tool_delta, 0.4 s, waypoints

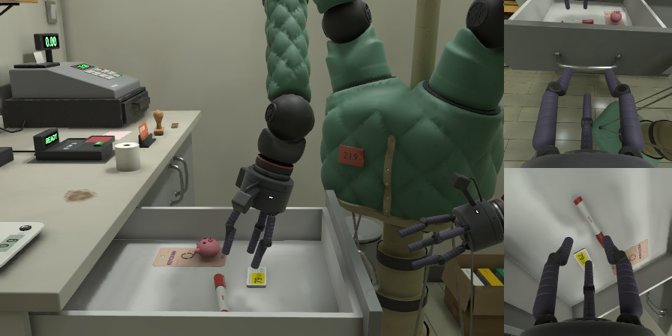R -15 374 776, -31 95 -4, -94 -31 -13, 52. L 286 385 811, -93 37 3, -16 -47 87, 56. Camera 466, 0 28 96, 100 1 0

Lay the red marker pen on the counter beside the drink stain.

R500500500500500500500 L499500502500500500500
